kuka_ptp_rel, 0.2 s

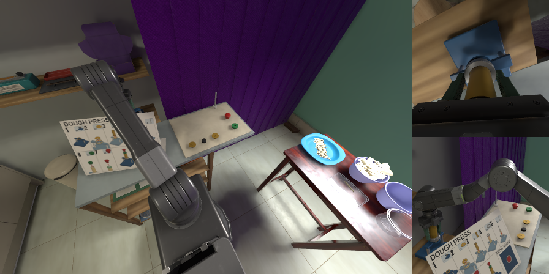R joints -15 66 38 0 77 32, 763 120 125, -1 0 -100, -30 -95 0, 59. Torso joints 500. Base. Camera -100 -32 715, 56 -27 -79, -44 -90 0

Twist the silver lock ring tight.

PTP_REL {A1 -0.04, A2 -0.23, A3 0.52, A4 -0.21, A5 -0.53, A6 23.85}
GRIP(49.3)
